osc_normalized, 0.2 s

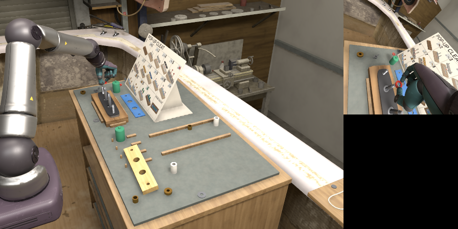R 447 544 137, 0 0 -100, 71 71 0, 7, tips 17 31 107, 18 61 109, 6 45 64, -10 42 57, -22 41 52. Base. Camera 150 -806 792, 36 77 -52, 91 -42 0

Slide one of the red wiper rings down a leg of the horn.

[0.000, 0.004, -0.016, 0.024, -0.001, 0.000, 1.00, 0.000, 0.000, 0.000, 0.000, 0.000, 0.000, 0.000, 0.000, 0.000, 0.000, 0.000, 0.000, 0.000, 0.000, 0.000, 0.000, 0.000, 0.000]
